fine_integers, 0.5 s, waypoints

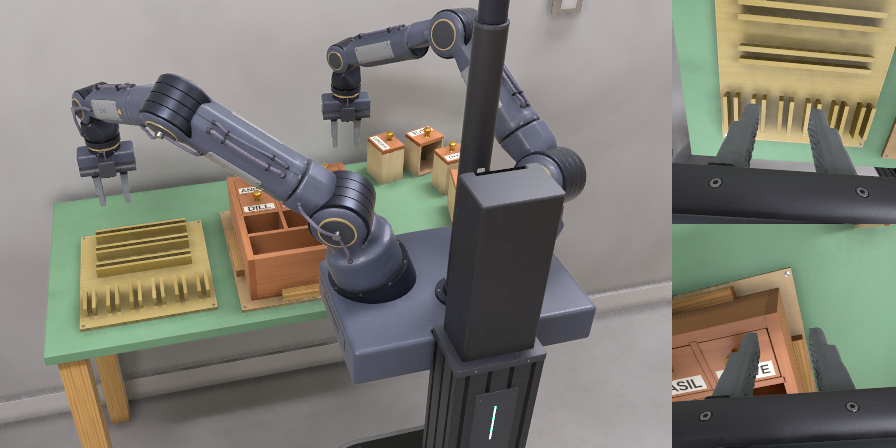R 556 60 177, 0 0 -100, -16 -99 0, 40. L 406 606 205, 0 0 -100, -1 -100 0, 40. Base. Camera -1039 509 1147, 78 -21 -59, -26 -97 0
55567,5977,17671,31283,-2459,39,3969,40635,60619,20532,31368,-196,-56,3959,0,0,0

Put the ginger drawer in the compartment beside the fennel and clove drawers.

61397,-2299,17290,28877,-12306,80,3969,40647,60615,20541,31376,-198,-44,3959,5,1,0
